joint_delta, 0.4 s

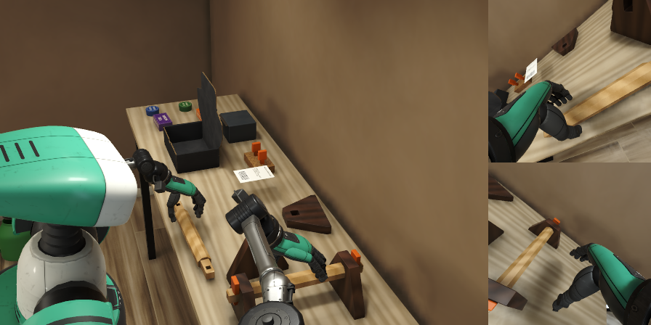R joints 113 25 -95 109 -114 84 -94, 492 20 203, 0 -1 -100, 100 0 0, 96, tips 15 -12 123, 21 106 124, 4 106 125, -13 107 122, -28 104 102. L joints -44 53 53 117 70 -58 -2, 369 508 53, 0 -1 -100, -100 -4 0, 58, tips 15 -10 124, 21 -83 125, 4 -83 125, -12 -84 122, -28 -86 109. Torso joints 225. Base. Camera 111 -814 1022, 27 82 -51, 95 -31 0

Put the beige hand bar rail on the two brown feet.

L504494459485481538492501t500500500i500501500m500500500r500500500l500499500
